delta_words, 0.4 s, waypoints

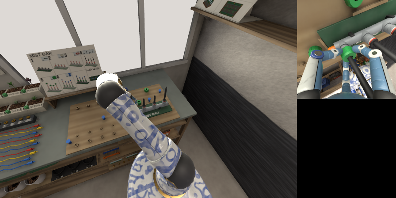R -114 663 490, 40 90 -19, 80 -44 -41, 32, tips 0 -19 143, 24 11 146, -24 11 146. Base. Camera 1515, 0 75 66, 100 0 0

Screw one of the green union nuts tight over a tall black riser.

R right 3 up 1 away 4 cw 41 close 12t500499500i500500500m500500500 B500500500
